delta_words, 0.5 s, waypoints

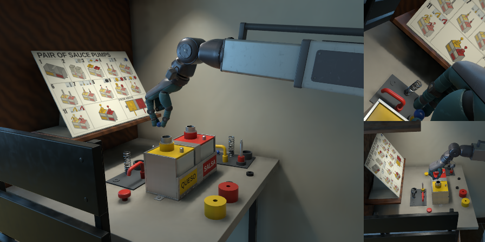R -72 181 807, 0 100 3, -85 -1 52, 9, tips 15 34 122, 23 58 122, 7 58 123, -8 29 70, -17 31 62. Base. Camera 388, -1 22 98, 100 3 0

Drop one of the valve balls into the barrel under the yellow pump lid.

R right 20 down 8 near 8 tipnear 1 close 9t501506499i500498500m500496498r500500498l501500501 B500500500
